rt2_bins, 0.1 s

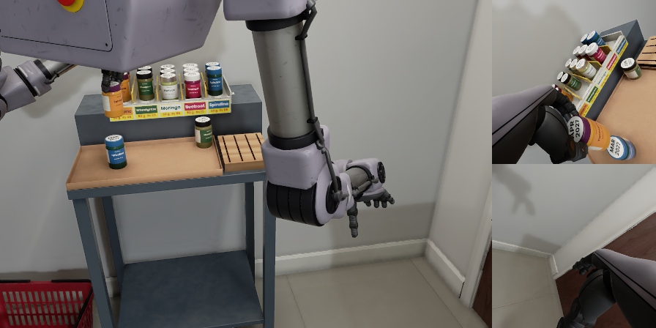R 513 -245 741, 18 -20 -96, 98 -6 20, 96, tips 15 -12 123, 26 105 124, 5 106 125, -16 106 122, -40 102 103. L 379 435 1023, -10 21 -97, -92 -40 0, 43, tips 15 -16 124, 23 -74 125, 5 -74 125, -12 -43 56, -28 -40 51. Base. Camera -425 -476 1365, 76 46 -45, 51 -86 -2

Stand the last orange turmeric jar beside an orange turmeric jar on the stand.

0 128 128 128 128 128 128 0 128 128 128 128 128 128 128 128 128 128 128 128 128 128 128 136 134 129 128 128 112 180 128 126 128 128 129 128 128 128 128 128 128 128 128 128 128 128 128 128
